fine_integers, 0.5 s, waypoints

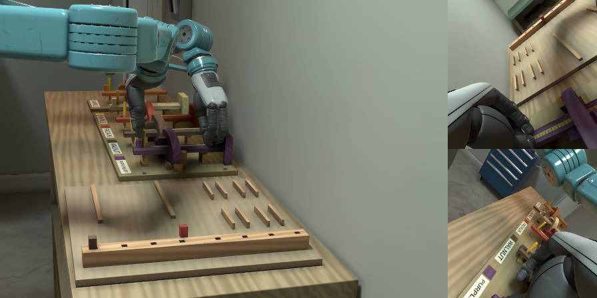R 442 -39 87, 0 4 -100, 0 100 4, 14, tips 14 25 125, 15 65 125, 7 43 74. L 588 -56 62, 0 0 -100, -26 97 0, 0, tips 14 -41 123, 21 -55 125, 5 -54 124. Base. Camera 231 -1304 424, 29 92 -28, 96 -29 4
44157,-3873,8724,-57,-31400,-566,1437,1425,2473,12548,1526,6514,12510,655,4304,7446,58774,-5636,6195,-4058,31136,-17,0,1443,-4053,12330,2067,-5457,12460,456,-5427,12354,0,0,0

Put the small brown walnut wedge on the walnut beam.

44142,-3856,11542,-56,-31406,-641,1061,1495,2893,12439,1513,6514,12506,650,4308,7463,58838,-5563,8398,-4083,31134,9,446,1494,-3723,12416,2160,-5711,12547,450,-5611,12453,-4,-14,-4
